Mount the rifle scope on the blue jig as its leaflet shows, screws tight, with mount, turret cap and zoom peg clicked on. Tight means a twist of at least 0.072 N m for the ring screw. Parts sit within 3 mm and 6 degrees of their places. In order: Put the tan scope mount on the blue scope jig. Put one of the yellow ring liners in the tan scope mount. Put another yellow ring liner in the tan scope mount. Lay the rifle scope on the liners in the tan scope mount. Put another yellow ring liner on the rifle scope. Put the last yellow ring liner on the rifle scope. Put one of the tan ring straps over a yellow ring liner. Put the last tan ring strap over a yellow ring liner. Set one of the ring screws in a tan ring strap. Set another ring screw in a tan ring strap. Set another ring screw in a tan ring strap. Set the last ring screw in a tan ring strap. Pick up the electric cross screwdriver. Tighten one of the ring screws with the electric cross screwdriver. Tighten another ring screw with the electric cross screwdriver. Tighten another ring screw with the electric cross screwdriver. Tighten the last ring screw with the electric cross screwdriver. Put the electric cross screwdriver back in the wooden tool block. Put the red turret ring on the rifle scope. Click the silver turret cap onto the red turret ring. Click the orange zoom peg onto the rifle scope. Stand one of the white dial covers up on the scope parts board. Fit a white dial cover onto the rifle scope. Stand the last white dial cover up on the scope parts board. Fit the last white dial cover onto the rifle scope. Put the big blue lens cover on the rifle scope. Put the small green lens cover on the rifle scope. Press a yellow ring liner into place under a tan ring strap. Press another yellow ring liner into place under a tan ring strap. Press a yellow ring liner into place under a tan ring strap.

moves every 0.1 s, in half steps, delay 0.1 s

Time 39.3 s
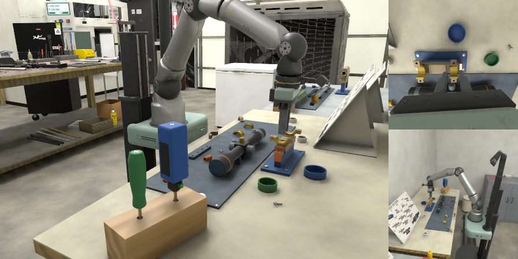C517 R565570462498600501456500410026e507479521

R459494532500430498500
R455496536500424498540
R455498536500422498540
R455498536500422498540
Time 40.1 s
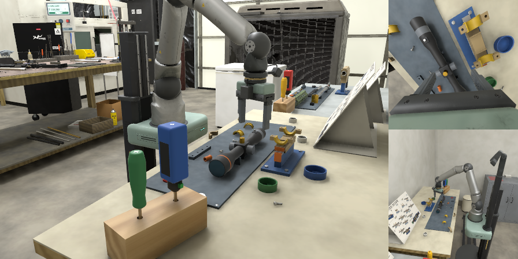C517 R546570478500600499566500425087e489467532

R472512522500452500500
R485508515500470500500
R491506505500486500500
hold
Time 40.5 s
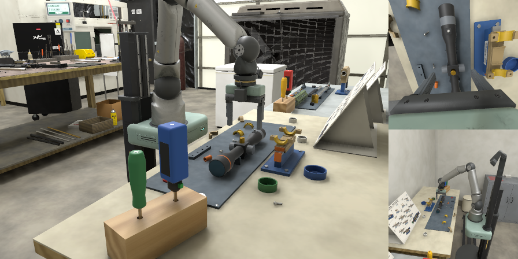C517 R540572483501600499586499449087e484465535

hold
hold
hold
hold
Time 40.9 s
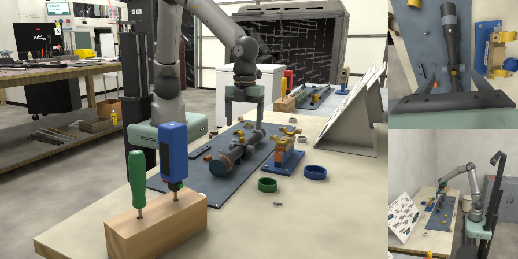C517 R540572483501600499586499449087e484465535

hold
hold
hold
hold
hold
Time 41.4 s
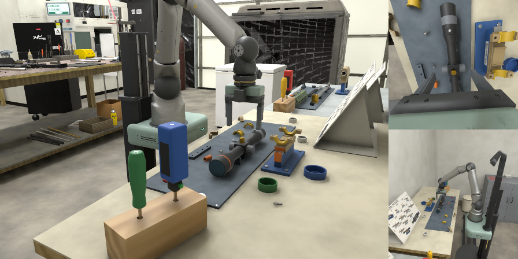C517 R540572483501600499586499449087e484465535

R498514498
R497532494
R497554490
R495568488
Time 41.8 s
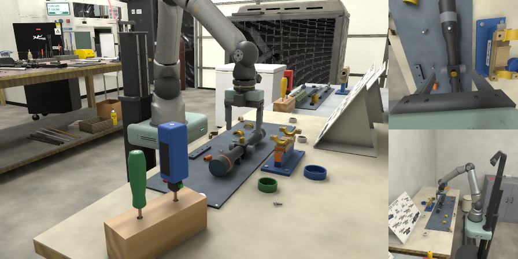C517 R540577482501600499586499449087e485466533

R495568489502500500500
R496558496
R498540498
R500520500
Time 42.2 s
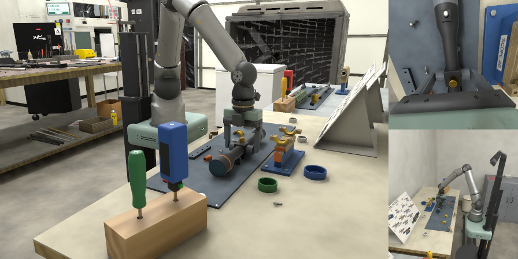C517 R539591480500600501586500449087e488471524

R500508500
hold
hold
hold
R500500500500500500460
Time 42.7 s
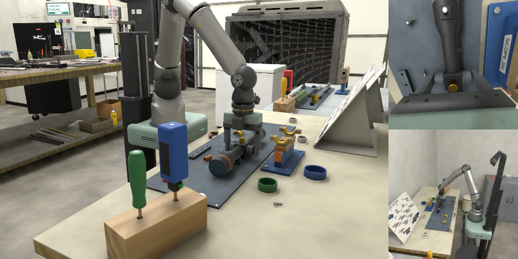C517 R539593480501600500586500449087e488472523

R500500500500500500460
R500500500500500500460
R500500500500500500490
R500500500500500500490
R500500500500500500490
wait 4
R500486500
R500470500
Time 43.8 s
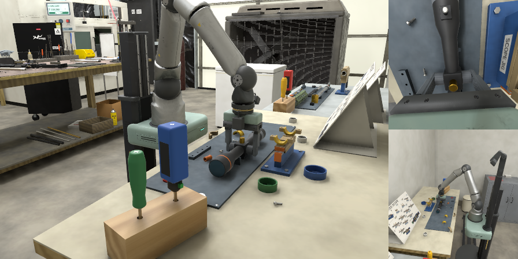C517 R539593480500600500586500449078e488472523

R500452498
R502440498
R508442499
R516452497
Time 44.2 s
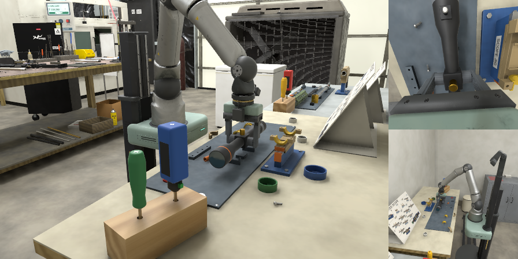C517 R539584480501600501586500449078e486469527

R539448491
R562436486
R588446482
R602468479
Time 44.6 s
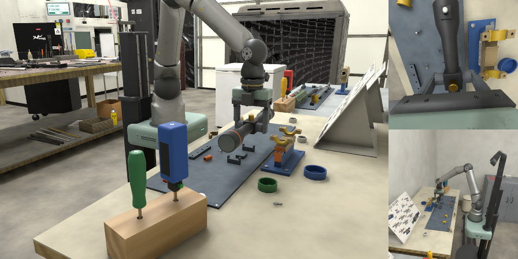C517 R547572478501600501586500449078e488468529

R598494479
R582510481
R551520489498500500500
R525518494
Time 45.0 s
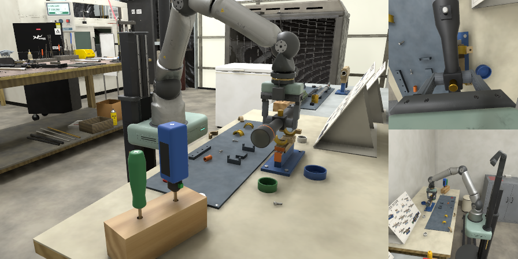C517 R566570474500600501586500449078e499476520

R506508499
hold
hold
hold
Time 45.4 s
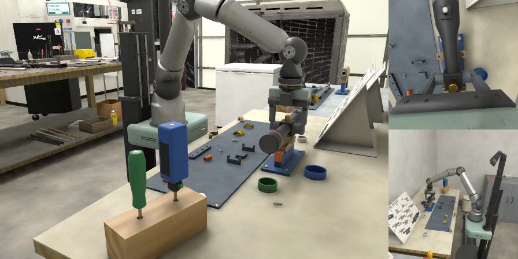C517 R571573473500600500586500449078e502478518

R500498500
R498500500
R498504500
R500506500
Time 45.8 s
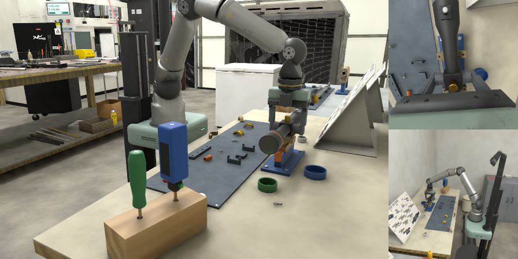C517 R571574473500600500586500449078e502479518

R500508500
R500512500
R500510500
R500506500
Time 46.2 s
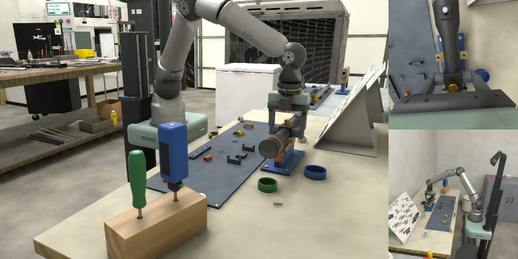C517 R571577473500600500586500449078e502479518

hold
hold
hold
R500500502500500500510
R500500502500500500505
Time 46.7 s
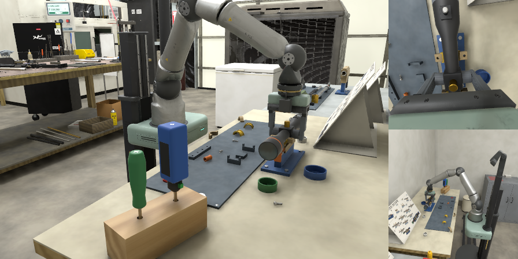C517 R571578473500600500586500449078e502480517

hold
R500502500
R498494500
R500482500
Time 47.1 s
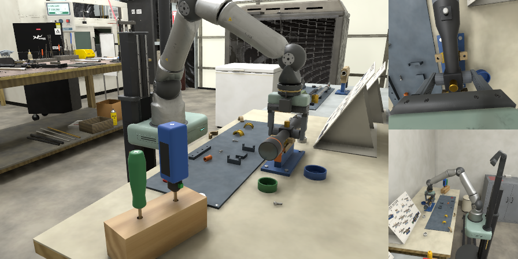C517 R571578473500600500586500449083e502480517

R500464500
R500448500
R500438498
R500434500
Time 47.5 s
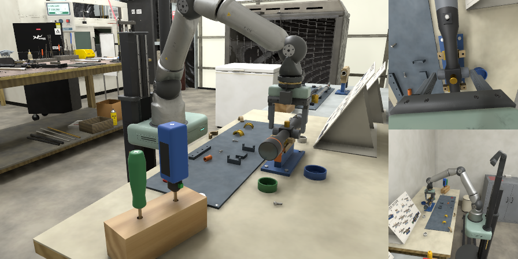C517 R571570473500600500586500449083e501478519

R499446506500502500500
R496472520500508500500
R494494544502520502500
R491506576502534504500
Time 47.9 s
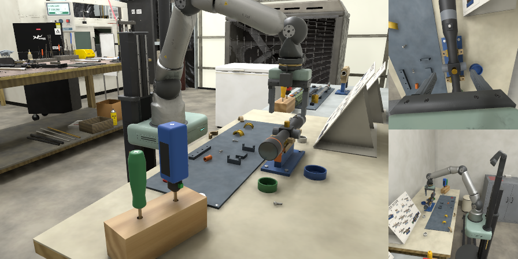C517 R571560475501600500585499447083e499474524

R489514601500544504500
R487524615500552504500
R485530619500554504467
R485532621500554504500
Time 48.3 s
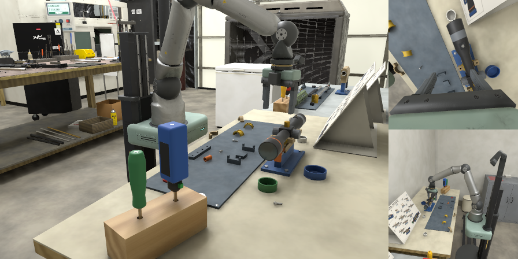C517 R568563495498600500564502423083e498468536

R485530623500556504460
R487530623500556504480
R487530623500556504500
R485530623500556504500
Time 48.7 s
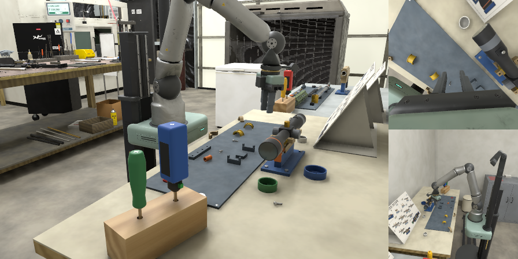C517 R565570522495600501526502404031e497463549

R485530619499554506500
R485530615499552506500
R489524595500542504500
R492516568500530502500
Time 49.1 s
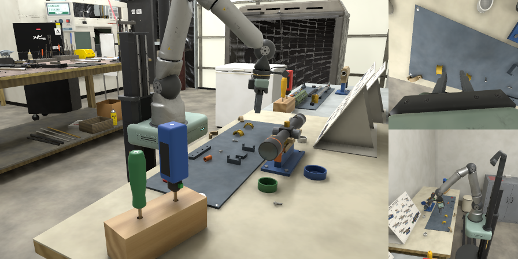C517 R563577549492600502485501401031e497462557

R497510538500518502500
R499504514
R500500502500502500500
hold
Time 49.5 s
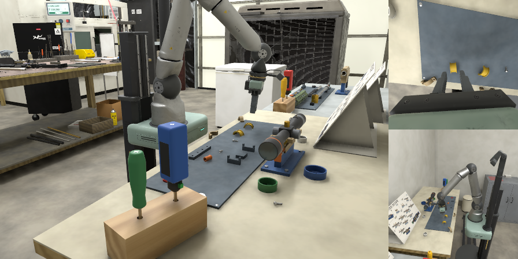C517 R561579558491600502471500404031e498461560

hold
R496510500
R492520503
R488534505
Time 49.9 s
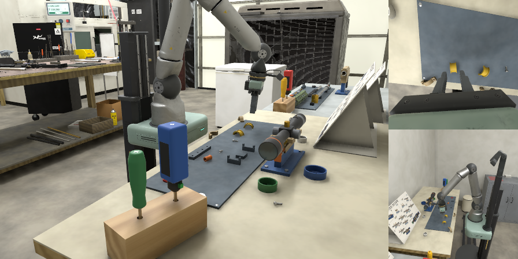C517 R561580558492600502470500404031e498462560

R486546505e522508480
R490546503
R494538501
R498524502
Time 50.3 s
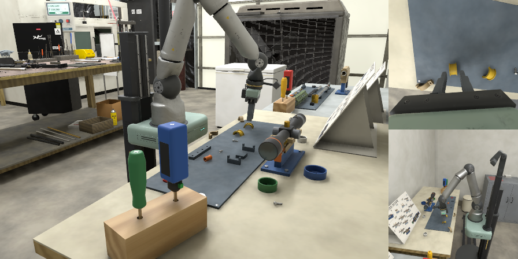C517 R558589559491600503470500404031e503463556

R498514500
hold
hold
hold
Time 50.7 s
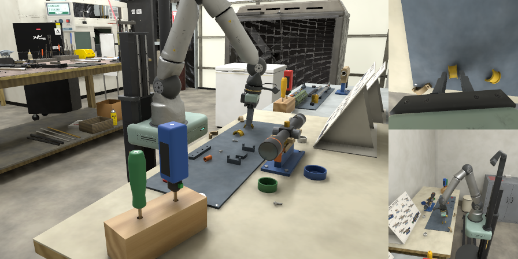C517 R558592559491600502470500404031e505464555

R500500500500500500469
hold
hold
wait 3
R500482500
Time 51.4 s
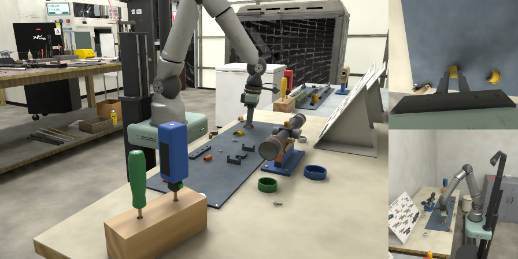C517 R558592559491600502470500404020e505464555

R502466498
R503466488
R507474472500502500500
R515466443500506500500
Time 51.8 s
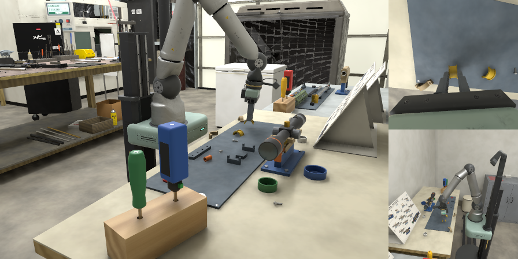C517 R558588559492600502470500404020e501463557

R522456414500508500500
R528454394500510500500
R530454386500510500500
R531452384500510500500
